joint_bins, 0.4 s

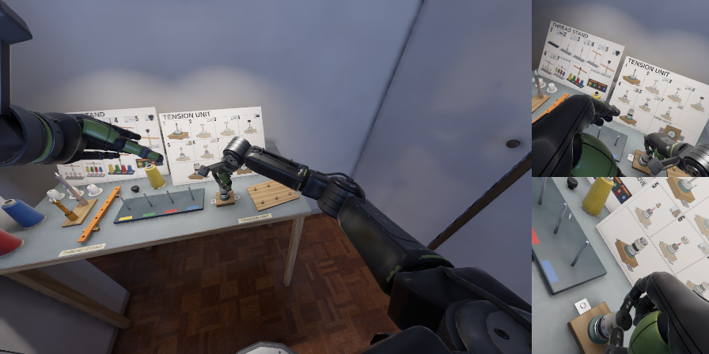R joints 71 17 -64 74 51 -70 26, 622 -28 67, 0 0 -100, 91 42 -1, 10, tips 18 29 106, 18 64 108, 7 45 64, -10 42 58, -22 41 52. L joints 93 47 -53 126 65 -92 120, 464 104 349, 35 -66 -66, -87 -50 4, 96, tips 15 12 123, 21 -106 124, 4 -106 125, -13 -107 122, -28 -104 102. Torso joints 362. Camera 105 -26 521, 73 -24 -63, -31 -95 0

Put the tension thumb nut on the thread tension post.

126 128 128 128 127 130 128 0 128 128 128 128 128 128 128 128 128 128 128 128 128 128 128 128 128 128 128 128 128 128 255 128 128 128 128 128 128 128 128 128 128 128 128 128 128 128 128
